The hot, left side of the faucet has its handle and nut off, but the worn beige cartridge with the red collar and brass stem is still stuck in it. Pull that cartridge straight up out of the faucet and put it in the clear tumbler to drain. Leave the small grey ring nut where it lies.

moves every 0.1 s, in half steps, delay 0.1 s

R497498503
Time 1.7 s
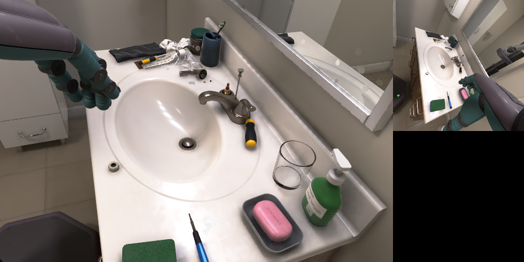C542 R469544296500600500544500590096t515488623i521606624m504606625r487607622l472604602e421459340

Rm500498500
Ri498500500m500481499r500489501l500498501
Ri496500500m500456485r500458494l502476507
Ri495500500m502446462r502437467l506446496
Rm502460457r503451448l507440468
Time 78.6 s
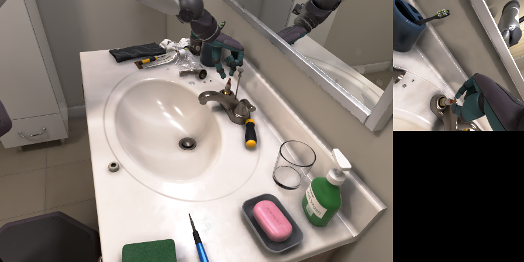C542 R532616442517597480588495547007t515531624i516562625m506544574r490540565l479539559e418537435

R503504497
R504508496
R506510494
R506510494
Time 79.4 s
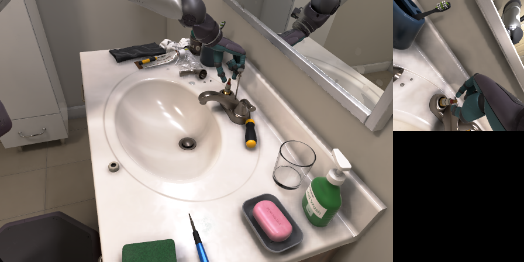C542 R534618442516597480588495547010t515529624i515564625m506544574r490541566l479539560e420539434

hold
hold
hold
hold
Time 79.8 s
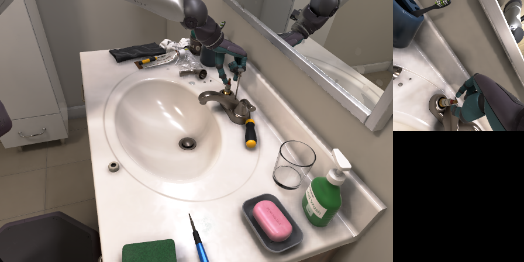C542 R535619441517597480588495547010t515529624i515564625m506544574r490541566l479539560e421539434

R496498498t500505500i500496500
R494496500
Rt500505500i501496500
R496496498t500504500i501495500
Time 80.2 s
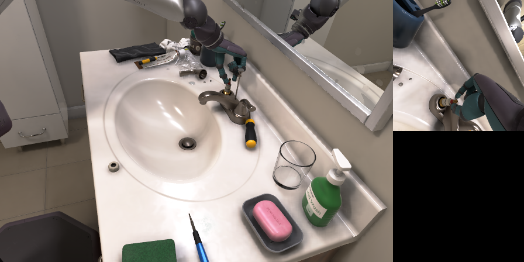C542 R535619441517597480588494547004t515533624i515561625m506544574r490541566l479539560e421539434

Rt500504500
Rt500504500i500495500
Rt500504500i500495500
Rt500502499i500498499
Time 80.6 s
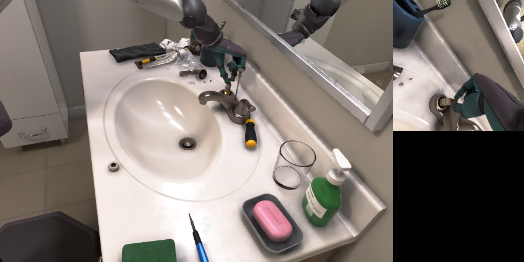C542 R535619441517597480588494547000t515537625i516557626m506544574r490541566l479539560e420539434

Rt500506498i501494498m500500499r500500499l500500499
Rt501510496i502491496m500500497r500500497l501500497
Rt501511496i502490496
Rt501511496i502489496m500500497r500500497l501501497
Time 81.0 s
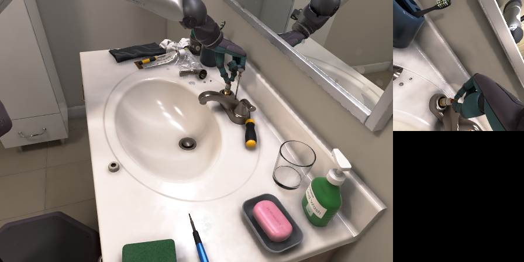C542 R535619441516597480588495547000t515538624i516555625m506544572r490541564l479539558e420539434

Rm500500497r500500497
Rm500500497l500500498
Rm500500497r500500497l500500498
hold
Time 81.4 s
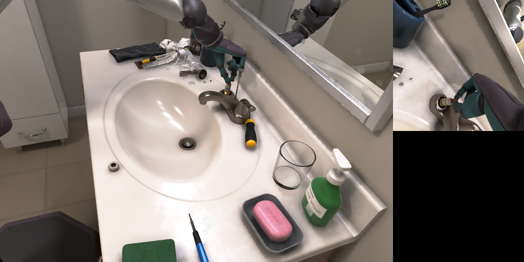C542 R535619441517597480588494547000t515538624i517555625m506544568r491540561l479540555e420539434

R499496499m500500497r499501497l500501498
R497484500
R497470500m500500497l500501498
R496454501r500501498
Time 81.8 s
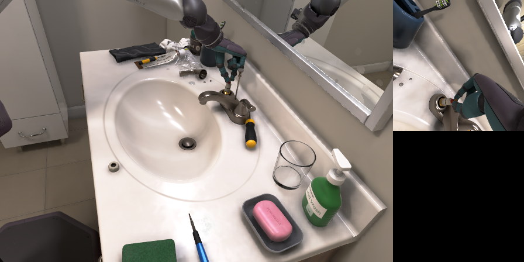C542 R535618441516597480588495547000t515538624i517555625m506544565r490541558l478541552e420539434

R496446501
R497446503m500501499r500501499l500501499
R497454503
R497470500e494496503
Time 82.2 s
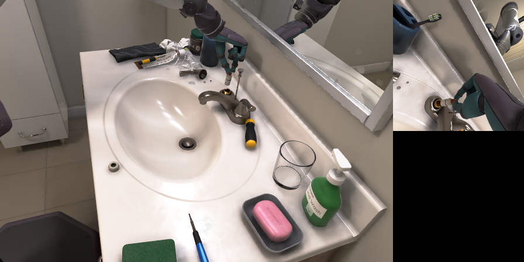C542 R534610442517597481588494547000t515538624i517555625m506545563r490542556l478542551e418536433

Re497500503
hold
hold
hold
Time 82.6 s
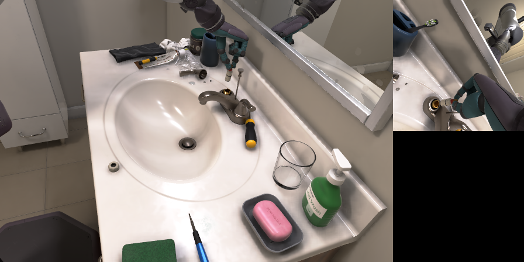C542 R534608442516597480588495547000t515538624i517555625m506545563r490542556l478542551e418535434

R500482497
R500462494
R503432489
R505412479e498474486
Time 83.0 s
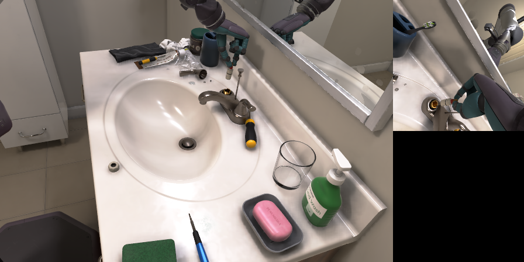C542 R534605442517597480588495547000t515538624i517555625m506545563r490542556l478542551e417534433

R514408456e505472476
R523418431500502500500
R535444403500504500500
R541470386501506501500
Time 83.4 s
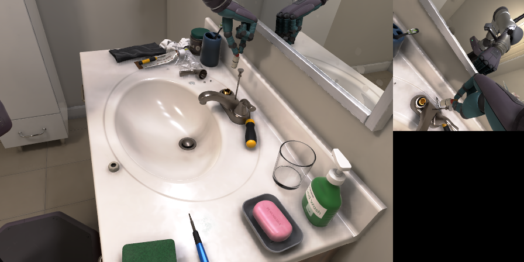C542 R537591435516597480588495547000t515538624i517555625m506545563r490542556l478542551e418530430

R546490374501506501500
R546500368500506500500
R547502367500506500500t502510497r500501500e557506443
R547502367500506500500
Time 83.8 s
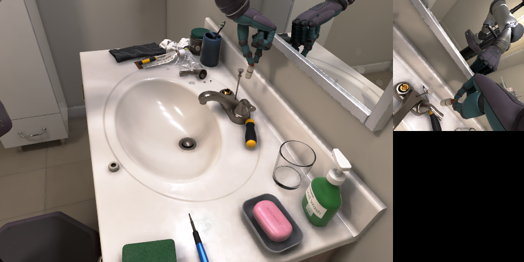C542 R545590416515597480590495544000t515538624i517555625m506545563r490542556l478542551e425527421

R547504367500508500500
R547504367
R546504368499506499500
R546504368500506497500
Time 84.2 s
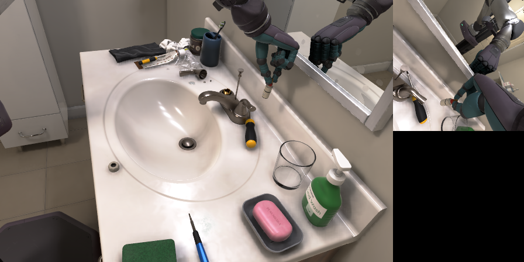C542 R553590395514597479591495541000t515538624i517555625m506545563r490543556l478542551e435529411

R543508374500506497500
R541516381e553538425
R538524392500504500500
R534528405t503511497
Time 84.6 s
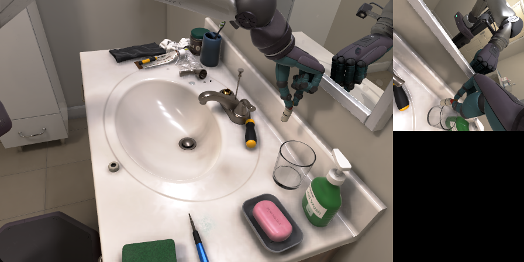C542 R560592375514597479592495538000t515538624i517555625m506545563r490543556l478542551e443533399

R525528424
R517524442
R509514466
hold
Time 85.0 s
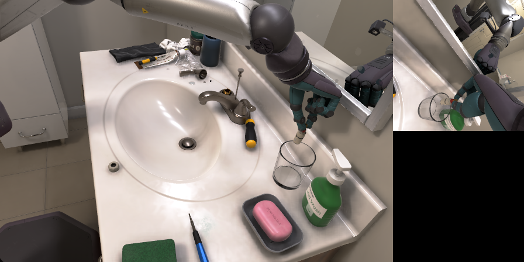C542 R565597363514597479593495537000t516538624i517555625m506545563r490543556l478542551e450539390

hold
R497498497
hold
hold
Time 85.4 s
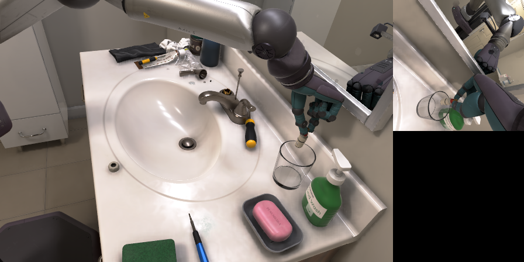C542 R566597362514597479593495537000t516538624i517555625m506545563r490543556l478542551e450540388

hold
R497514500
R497532500
R497550500
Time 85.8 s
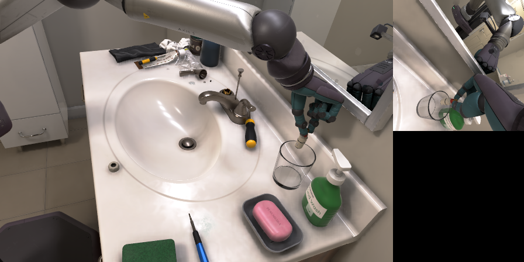C542 R565598362514597479593495537000t516538624i517555625m506545563r490543556l478542551e451540388

R499560499
R499566499
R499566496
R499566493
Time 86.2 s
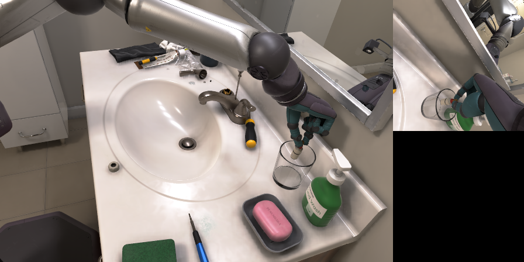C542 R566608362514597479593495537000t516538624i517555625m506545563r490543556l478542551e452543388

R499562493e511532497
R499550493
R499540496
R499528496
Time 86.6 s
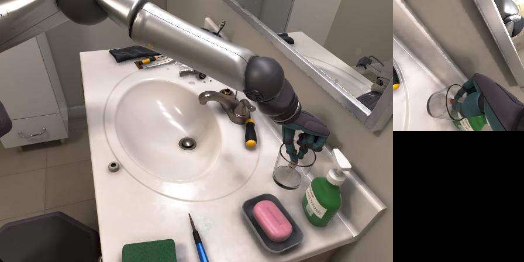C542 R566618361514597479593495537000t516538624i517555625m506545563r490543556l478542551e453548388

R497520497
R499512499
R497506500
hold
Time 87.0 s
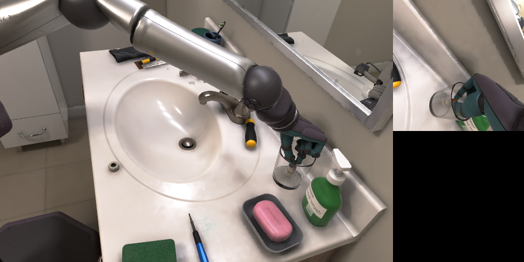C542 R566621361514597479593495537000t516538624i517555625m506545563r490543556l478542551e454550387

hold
Rt501508497i501492497
Rt500503499i500497499
Rt500499500i500501500
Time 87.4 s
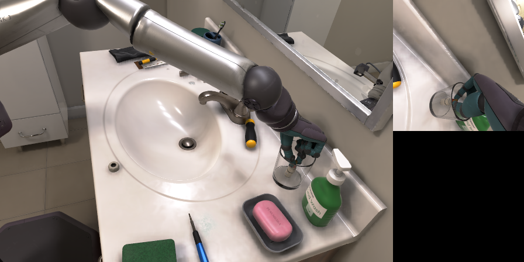C542 R566621361514597479593495537000t516538624i517555625m506545563r490543556l478542551e454550387

Rt501497500i500503500
Rt501496500i500504500
hold
Rt500498500m500500502r500499502l500499501
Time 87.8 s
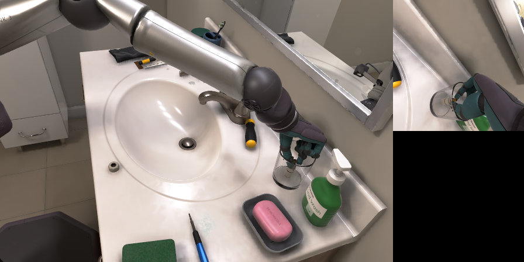C542 R566622361514597479593495537002t516535624i516559625m506545563r490543556l478542551e454550387

Rt499498500
Rm500500502l500500501
Ri499501500r500500501l501500501
R497496500m500499501
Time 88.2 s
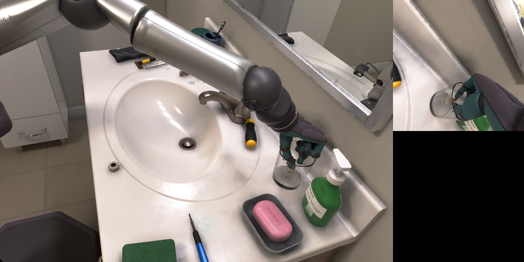C542 R566622361514597479593495537003t516534624i516560625m506545565r490542558l478541552e454550387

R497488500t500497501
R496476501l500500501
R496464501
R494452503t500501500m500499503r500500502l500499502
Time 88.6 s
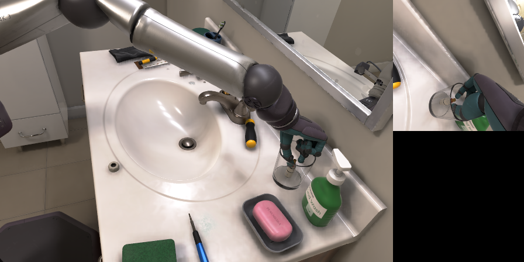C542 R566620361514597479593495537005t515532625i516560625m507544566r490542558l478541553e454549388

R494436503m500498504r500500503
R490418504m500498504r500498506l501498503
R476406498m500500502l501499503e477450514
R458400490m500500502l501499503e468434519
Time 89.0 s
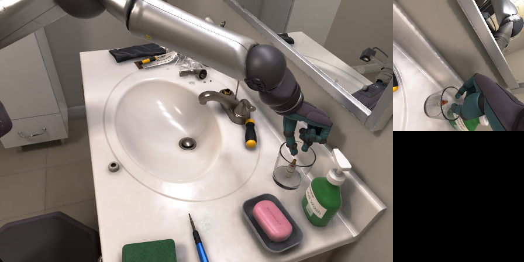C542 R565610362514597479593495537003t516533625i516561625m507542570r490541563l479539556e452545388

R438408481m500500502r500500502l500500502
R428418477m500500502l500500502
R433438476
R448456480m500501501
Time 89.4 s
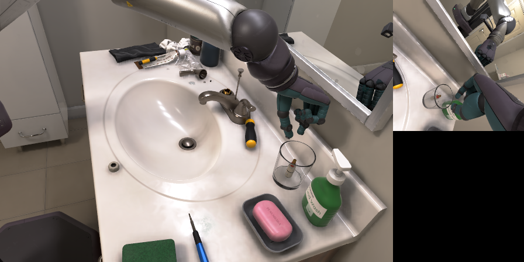C542 R557596359514597479593494537003t516533625i516561625m507542572r490540566l479539559e446533391

R466474488m500501501
hold
Rm499501501
hold
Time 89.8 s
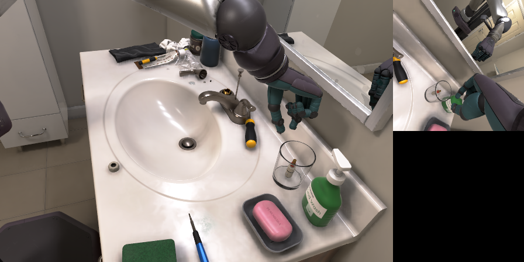C542 R552592357514597479593495537004t516533625i516561625m507543573r490540566l479539559e442526392

hold
hold
hold
hold
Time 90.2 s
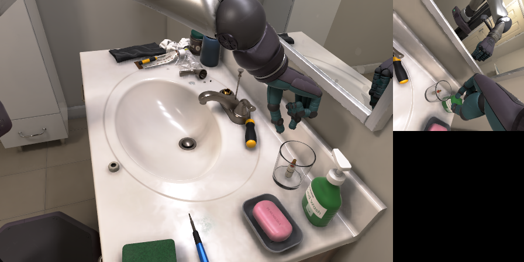C542 R552592357514597479593495537004t516533625i516561625m506543574r490540566l479539559e442526392

hold
hold
hold
hold
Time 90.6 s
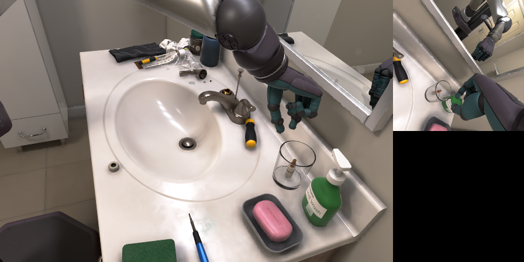C542 R552592357514597479593495537004t516533625i516561625m506544574r490540566l479539559e442526392

hold
hold
hold
hold
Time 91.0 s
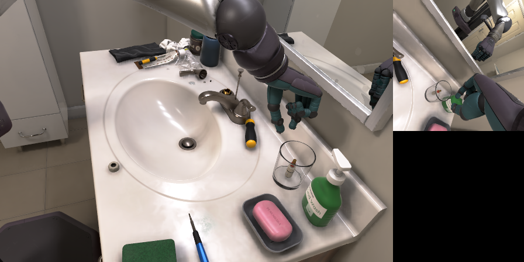C542 R552592357514597479593495537004t516533625i516561625m506543574r490540566l479539559e442526392

hold
hold
hold
hold
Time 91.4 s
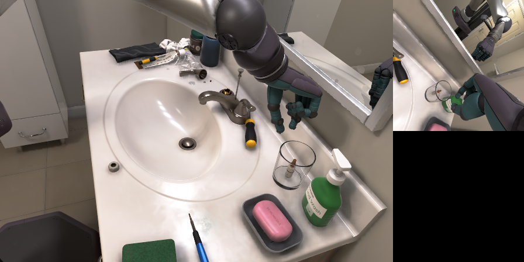C542 R552592357514597479593495537004t516533625i516561625m506544574r490540566l479539559e442526392

done
